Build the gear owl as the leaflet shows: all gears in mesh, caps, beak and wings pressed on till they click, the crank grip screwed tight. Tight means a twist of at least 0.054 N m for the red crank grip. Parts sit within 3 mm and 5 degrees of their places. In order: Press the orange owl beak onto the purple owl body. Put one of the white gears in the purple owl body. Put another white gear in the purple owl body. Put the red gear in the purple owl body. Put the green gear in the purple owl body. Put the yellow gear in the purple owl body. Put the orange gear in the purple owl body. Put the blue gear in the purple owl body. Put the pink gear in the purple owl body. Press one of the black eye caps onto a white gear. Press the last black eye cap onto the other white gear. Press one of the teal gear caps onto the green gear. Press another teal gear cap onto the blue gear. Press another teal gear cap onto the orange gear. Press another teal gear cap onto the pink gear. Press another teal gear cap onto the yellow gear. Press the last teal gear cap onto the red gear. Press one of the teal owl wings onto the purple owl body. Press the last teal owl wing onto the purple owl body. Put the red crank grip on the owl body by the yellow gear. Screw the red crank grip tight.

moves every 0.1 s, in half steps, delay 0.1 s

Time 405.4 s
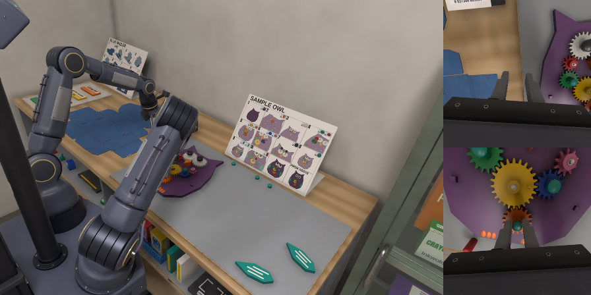C533 R456686484500600501593500462025e477588419 L440673543517598513562499421029e383579484

hold
hold
R500492498
R500478496
R516466498502502500504
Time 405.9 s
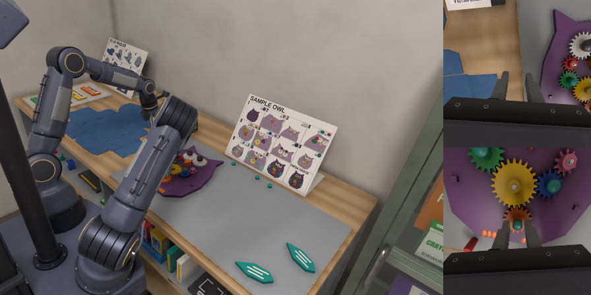C533 R456686484500600500593500462025e477588419 L440673543517598513562499421029e383579484

R544466499502504498500
R579474499504508498500
R601488499504510498500
R613496498506512499500
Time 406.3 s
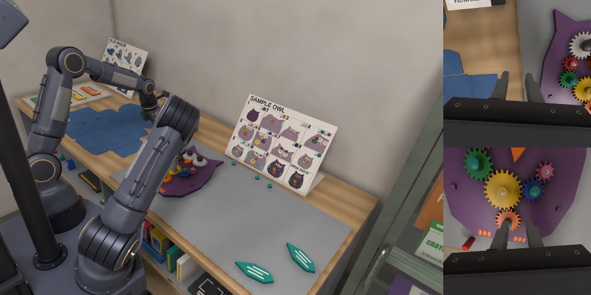C533 R465680484501600502592500460029e479586414 L440673543517598513562499421029e383579484

R615498499506510497500
R617498499506510497500
R617498501506510497500
R617500499504512496500
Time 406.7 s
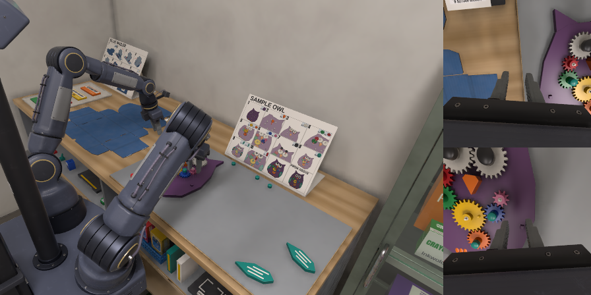C533 R488679485503600506588500453029e487588410 L440673543517598513562499421029e383579484

R615498499504512496500
R617498501506510497500
R615498501507510495500e539534496
R617498499507510495500
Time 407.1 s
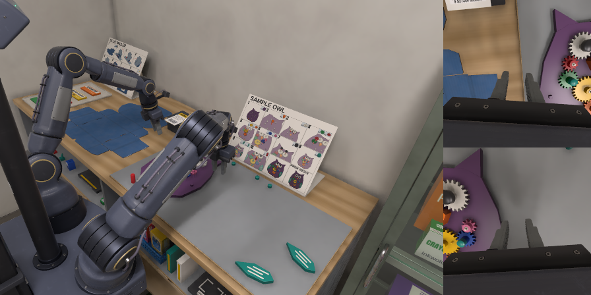C533 R512679485505599509584501446029e494592408 L440673543517598513562499421029e383579484

R617498499507510495500
R615498501504510496500
R613500500504512496500
R613506500505512494500
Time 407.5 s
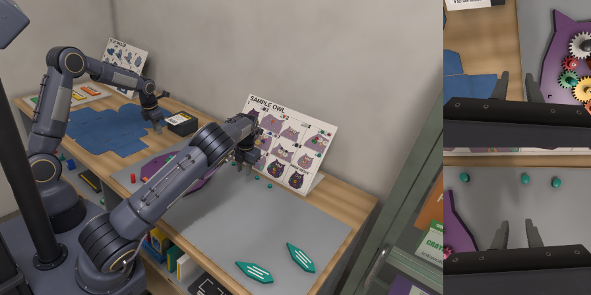C533 R537679485509599513580501440029e501601409 L440673543517598513562500421029e383579484

R615516499507510495500
R593530500507508495500
R559546498504508496500
R526542501
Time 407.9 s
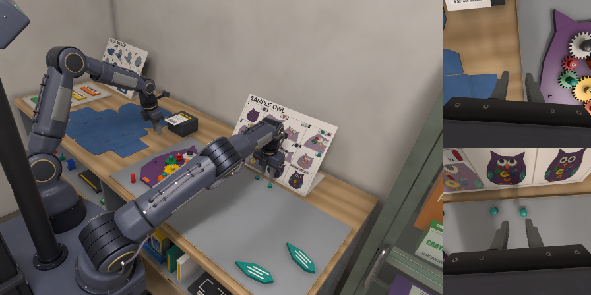C533 R559683486512598515576501435029e507614413 L440673543517598513562500421029e383579484

R506524501
R498508500
R498500498500500498500
hold
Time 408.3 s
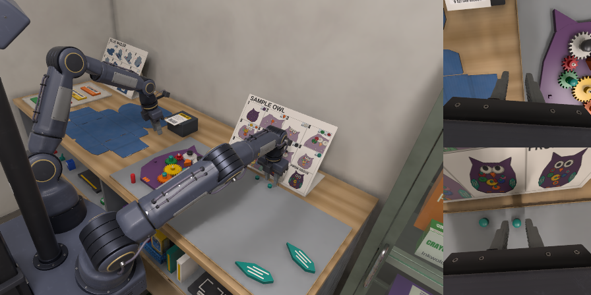C533 R563689486513598516574501433029e508618415 L440673543517598513562500421029e383579484

hold
hold
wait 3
R496498500
hold
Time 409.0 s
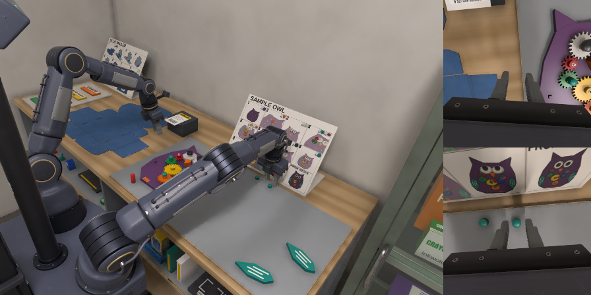C533 R563689486514598516574500433029e508618415 L440673543517598513562500421029e383579484

hold
hold
R498516498
R498532498
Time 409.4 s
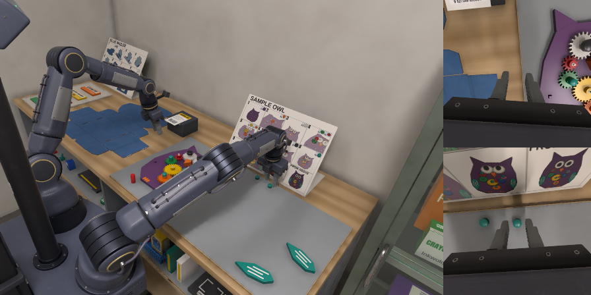C533 R563689486514598516574500433029e508618415 L440673543517598513562500421029e383579484

R498532498
R498520500
R498508498
hold
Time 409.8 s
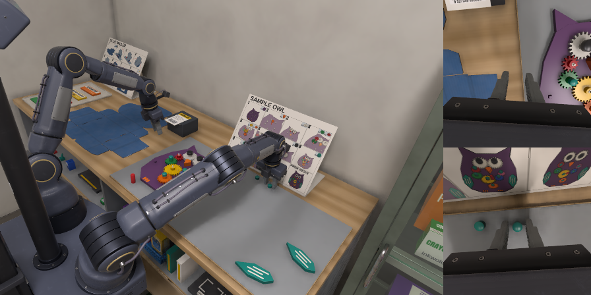C533 R563695486514598516574500433029e509620415 L440673543517598513562500421029e383579484

hold
R498498500500500500471
hold
hold
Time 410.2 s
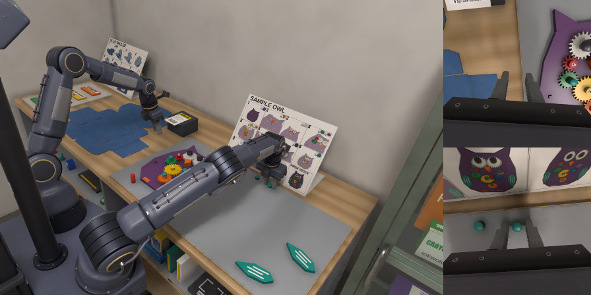C533 R563695486514598516574500433029e509620415 L440673543517598513562500421029e383579484

hold
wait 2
R498496498
R498486498
R496472498
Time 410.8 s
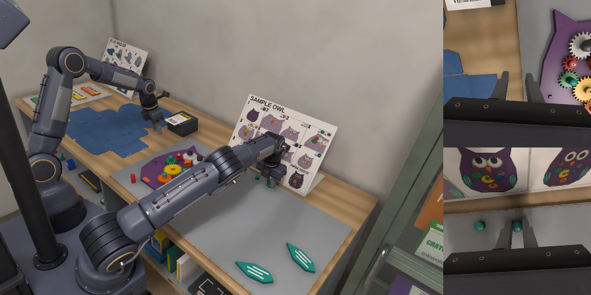C533 R563695486514598516574500433017e509620415 L440673543517598513562500421029e383579484

R488448499
R474434501
R441436508
R408450512
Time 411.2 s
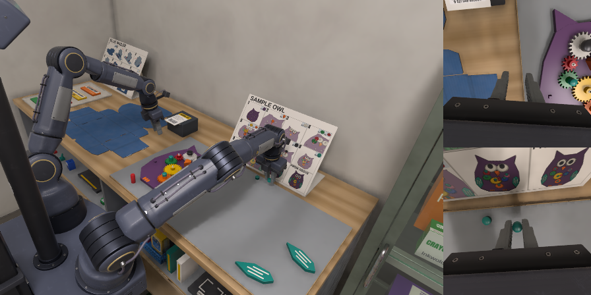C533 R561686486514598516574500433017e507615414 L440673543517598513562500421029e383579484

R388470514
R386488515e467450490
R381496517e466458496
R383498517e465464504
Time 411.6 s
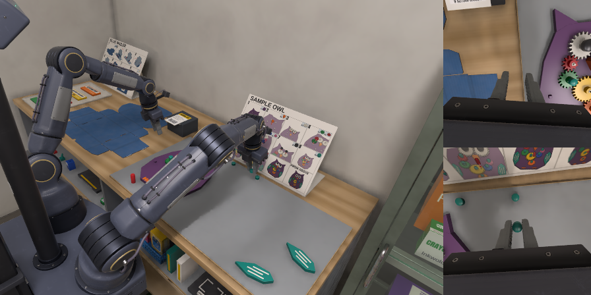C533 R540679490514598516574500433017e500601411 L440673543517598513562499421029e383579484

R379498517
R382500515
R381498517
R386498515
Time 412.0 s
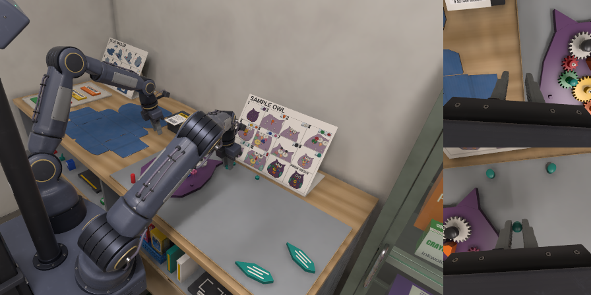C533 R515679493514598516574500433017e491593412 L440673543517598513562499421029e383579484

R381500517
R390502514
R408512512
R439522507
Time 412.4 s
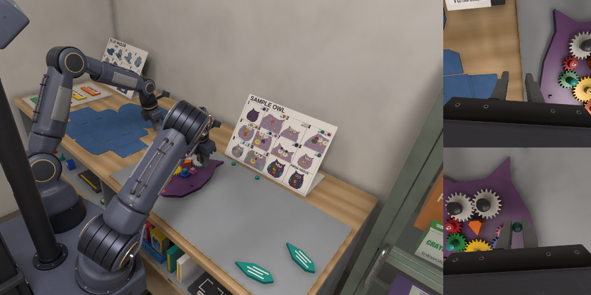C533 R492679497514598516574500433017e482589416 L440673543517598513562499421029e383579484

R470524503
R490512499
R498502498
hold
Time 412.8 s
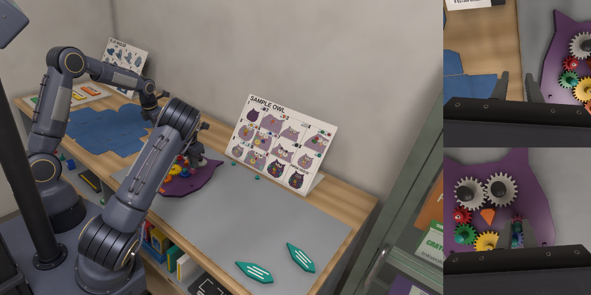C533 R484683498514598516574500433017e479589419 L440673543517598513562499421029e383579484

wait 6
R500500498
R502500498
hold
R500498496
hold
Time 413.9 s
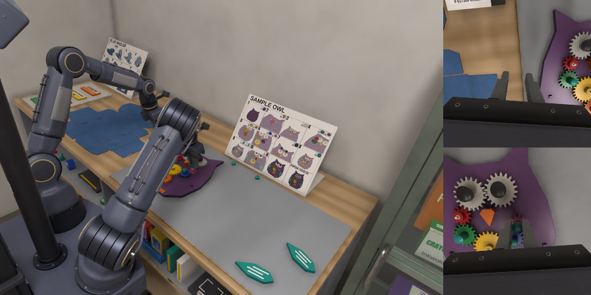C533 R484684498514598516574500433017e479589419 L440673543517598513562499421029e383579484

hold
R500502498
R498506496
R498510496
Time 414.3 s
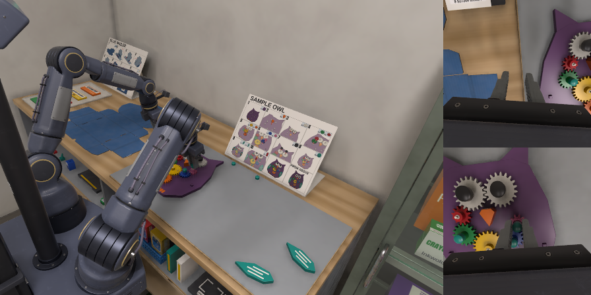C533 R484684498514598516574500433017e479589419 L440673543517598513562499421029e383579484

R500512496
R500514498
R500516498
R500514498
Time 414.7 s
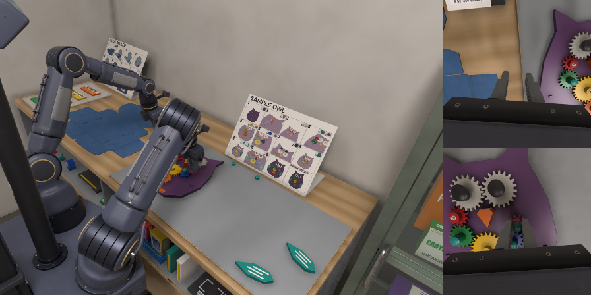C533 R484686498514598516574501433017e479590420 L440673543517598513562499421029e383579484

R500516498
hold
R500514496
R500506496
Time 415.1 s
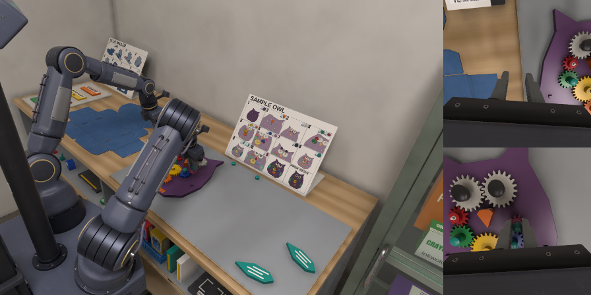C533 R484686498514598516574501433017e479590420 L440673543517598513562499421029e384579484

R500496496e506504499
Re506504499
R498494496
R498494498500500500500
